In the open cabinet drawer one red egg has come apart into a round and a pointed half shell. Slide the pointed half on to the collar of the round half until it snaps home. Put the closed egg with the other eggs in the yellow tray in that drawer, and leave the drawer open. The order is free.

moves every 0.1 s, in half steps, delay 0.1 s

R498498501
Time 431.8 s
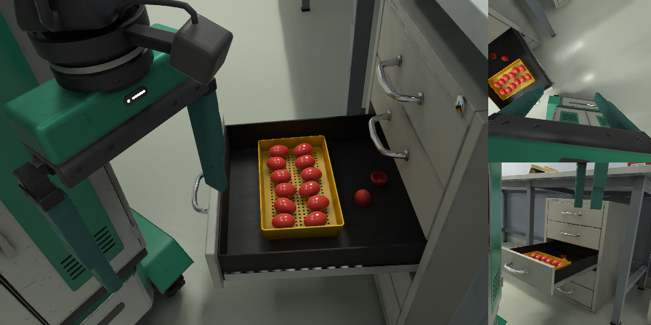C544 R467574307500600500436500423128e468400301

hold
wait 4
R511508515497498497471
R524518532496496495460
R544534554493494492460
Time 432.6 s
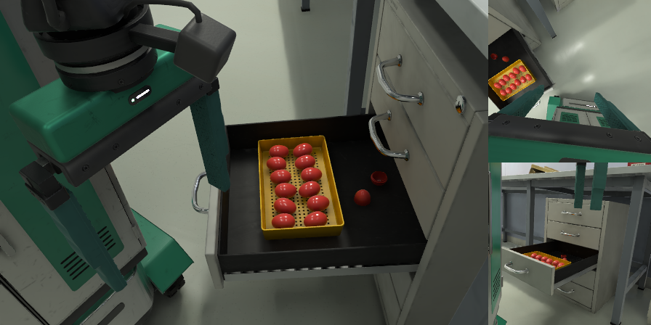C544 R470576310502600499437500422127e470402304

R558544566490494486460
R566552580487492483460
R566552580488492483460
R570554585488490483485
R569554581488490483500
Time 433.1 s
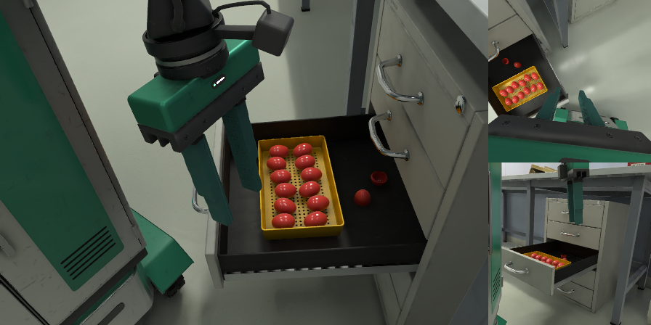C544 R487589328514598490443500418042e479417328

R567554582488490481500
R567554584490490480500
R567554584490490480500
R569554581490492480500
R568554580490492480500
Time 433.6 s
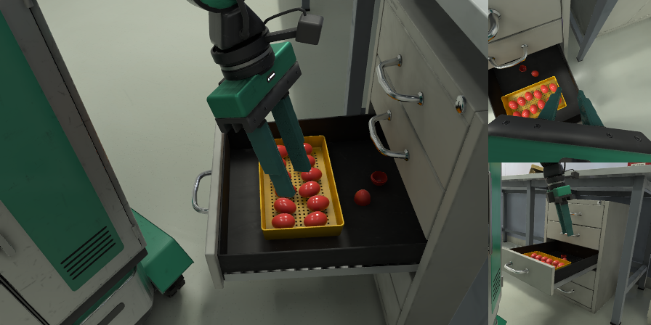C544 R506604351532593482450500413042e481436353

R568556578490490480500
R570560579490488480500
R570560571490490480500
R568564565492490480500
R566570559494490479500
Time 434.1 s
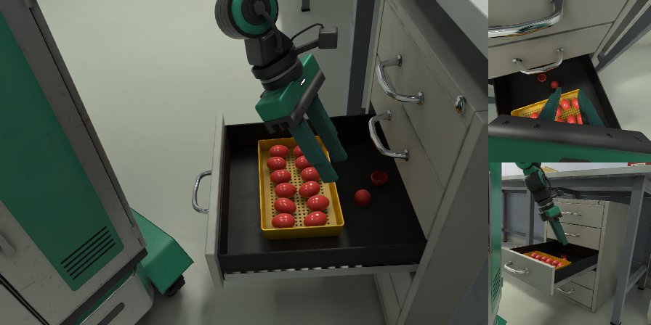C544 R523619367546586477457499410042e477460373

R554562540495492485500
R538548522496494489500
R521530508
R510520505
R504508501
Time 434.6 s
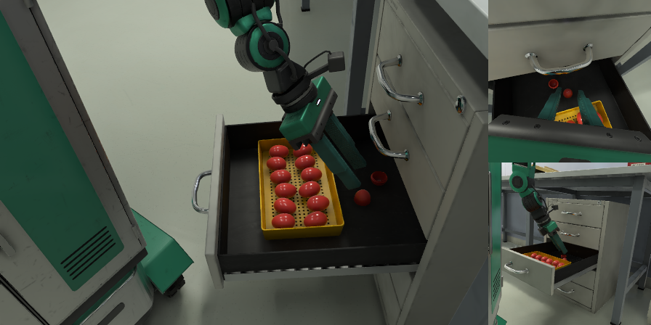C544 R532631373554581477461500408042e473476378

R500502500
hold
hold
hold
hold
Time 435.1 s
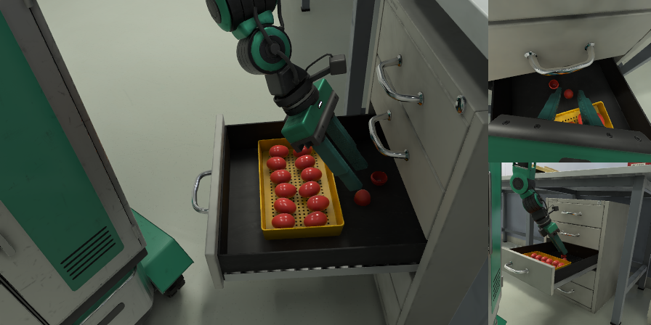C544 R532631373554581477461500408042e473477378

hold
hold
R498496501
hold
hold
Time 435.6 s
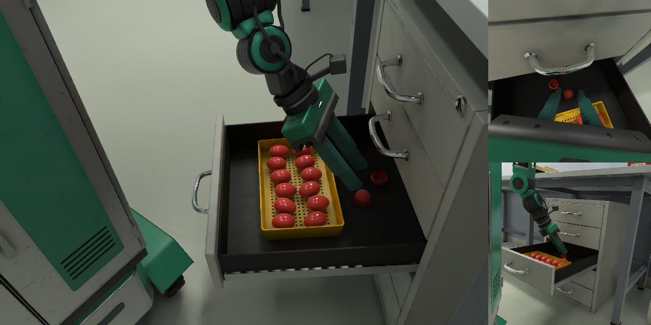C544 R532631373554581477461500408042e473476378

hold
R505518496
R511538495
R514550492
R513546494
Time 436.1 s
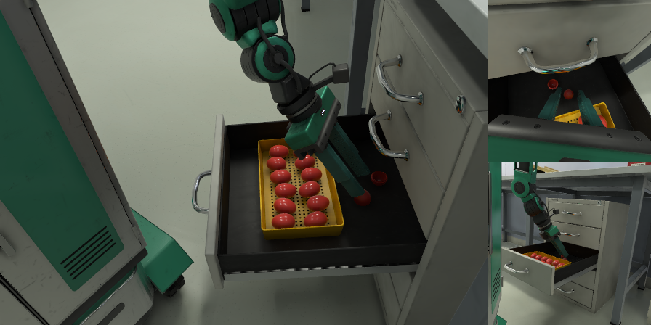C544 R534637372554581477461500408042e473483377

R509534495
R506520498
hold
hold
R498498501
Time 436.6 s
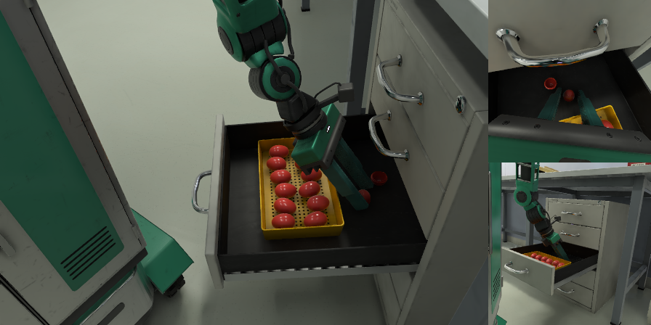C544 R536643372554581477461500408042e472489376

hold
R498498501500500500485
hold
hold
hold
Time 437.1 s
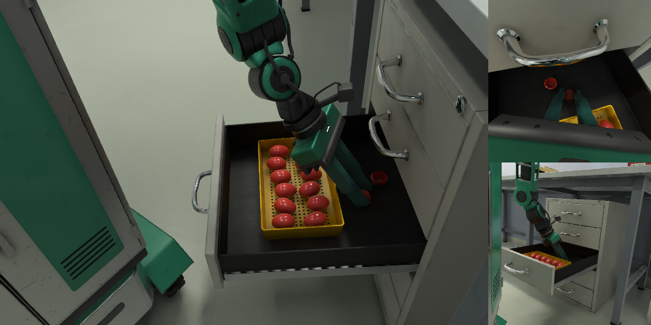C544 R536643372554581477461500408028e472489376

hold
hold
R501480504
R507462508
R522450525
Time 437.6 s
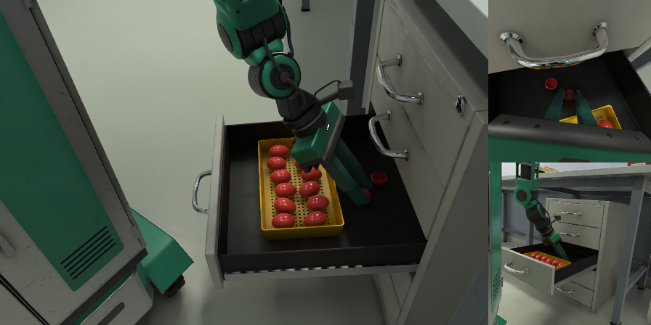C544 R536639372554581477461500408028e473486376

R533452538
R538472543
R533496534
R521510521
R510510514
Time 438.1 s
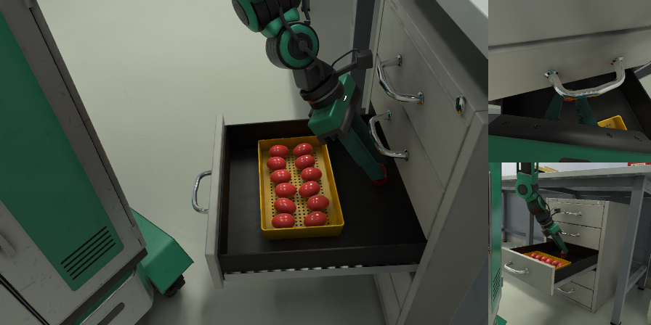C544 R544634380554581477461500408029e471485378

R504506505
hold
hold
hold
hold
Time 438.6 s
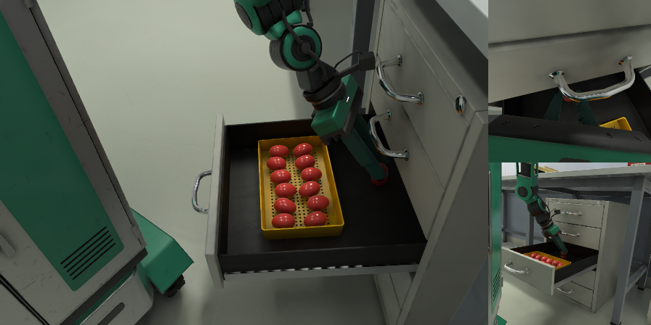C544 R545635381554581477461500408029e471486378

R501502502
R501506502
R501512502
R498512501
R498510501
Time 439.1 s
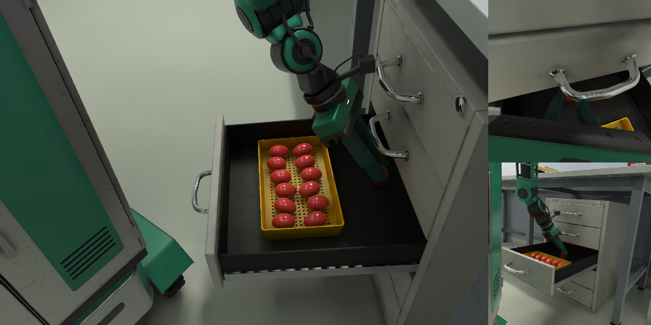C544 R545638381554581477461500408029e470489378

R498506501
R498506501
R496506501
hold
hold
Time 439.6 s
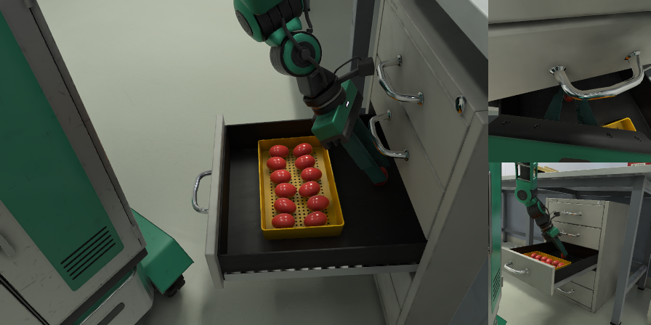C544 R545638381555581477461500408029e470490379

R496504499500498500500
R494492500500496500500
R489476504501492502500
R475452514500482500500
R456436526500474500500e507422515
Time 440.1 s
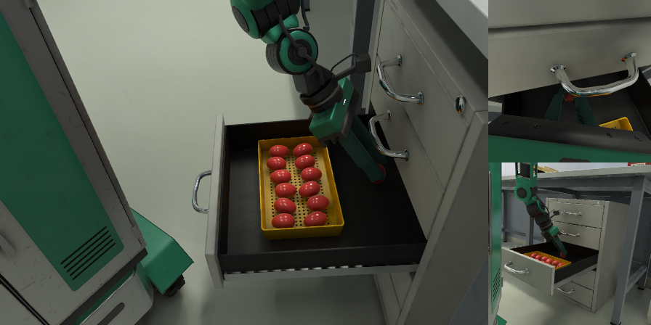C544 R543634382556581481467500406029e471483379

R435434541500470500500
R425442548498470501500
R419466556499470502500
R419486556501472502500
R436508545500480500500
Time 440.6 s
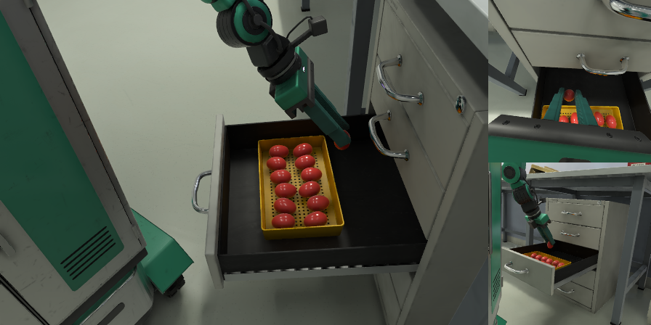C544 R525623395559581496493500400029e467466388

R456520532500486500500
R476524518
R488518508500498500500
R493510504
R499502502
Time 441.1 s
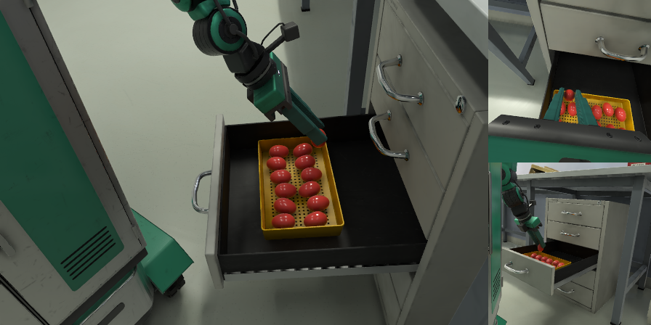C544 R518627400559581500500500400029e465470391

hold
hold
R500518500
R500536500
R498542499
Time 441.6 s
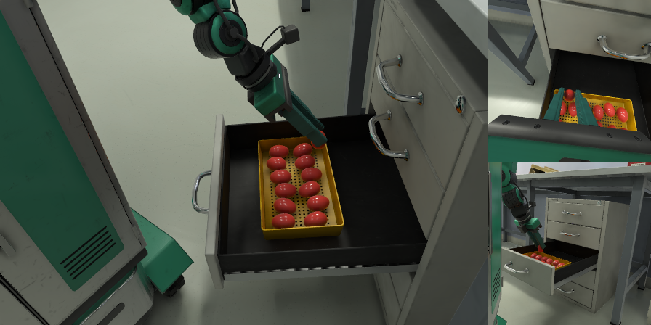C544 R519632400559581500499500400029e464474391

R498530501
R498524501
R501516502
R498508501
hold
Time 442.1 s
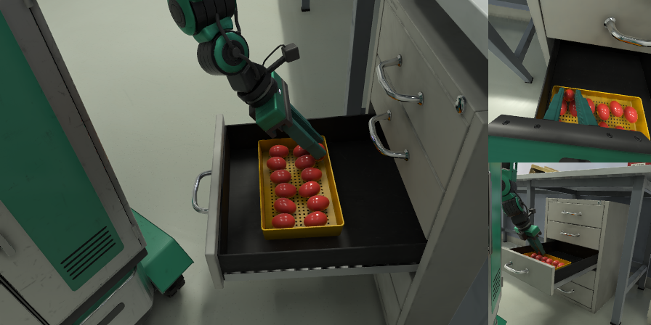C544 R519637400559581500499500400029e464480391

hold
hold
R500498500500500500508
hold
hold
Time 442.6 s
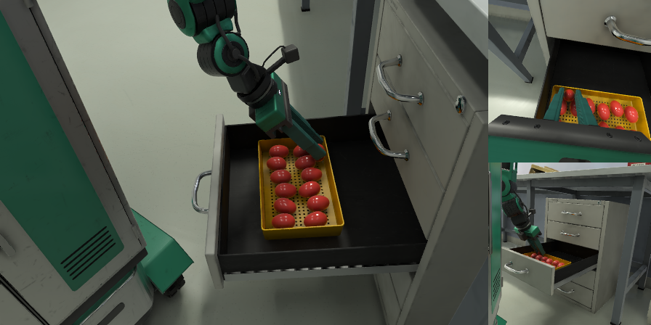C544 R519637400559581500499500400029e464480391

hold
hold
hold
R498492501
R498476501
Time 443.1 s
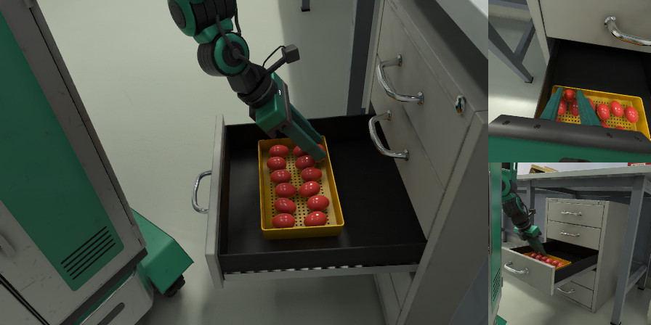C544 R519636400559581500499500400037e464480391

R500454500
R500432500
R501414502500500500540
R499402502500500500540e507412496
R498408501498500501540
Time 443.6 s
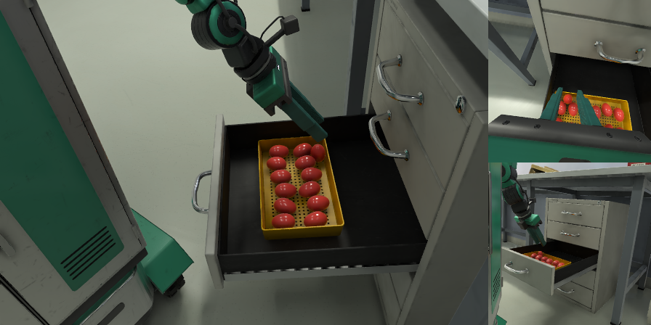C544 R519619400559581500500500400037e465462391

R498424501498500501540
R500452500500500500514
R500476500
hold
hold
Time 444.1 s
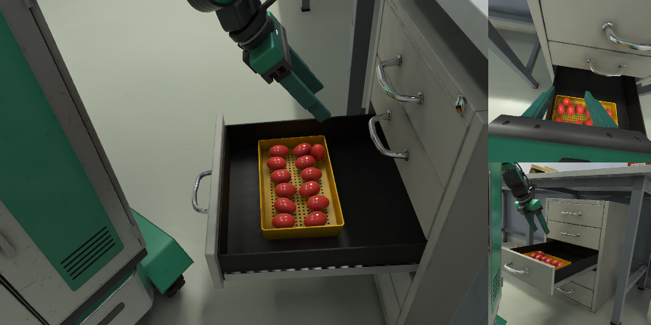C544 R519608400559581500500500400081e465451390

hold
hold
hold
hold
hold
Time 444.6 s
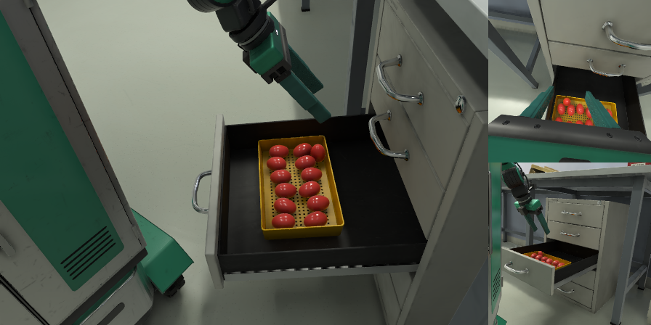C544 R519608400559581500500500400081e465451390

hold
hold
hold
hold
hold
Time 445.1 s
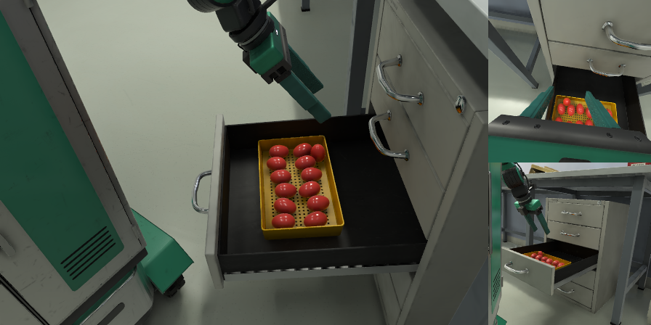C544 R519608400559581500500500400081e465451390

hold
hold
hold
hold
hold
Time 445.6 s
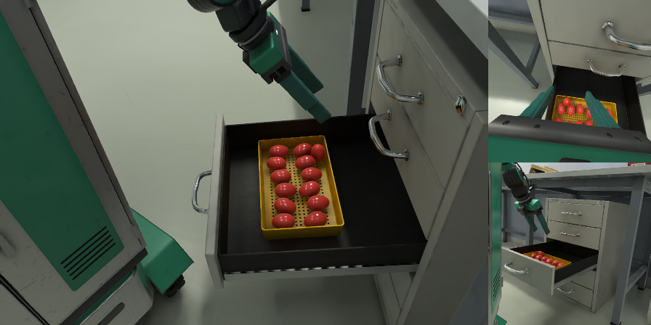C544 R519608400559581500500500400081e465451390

done
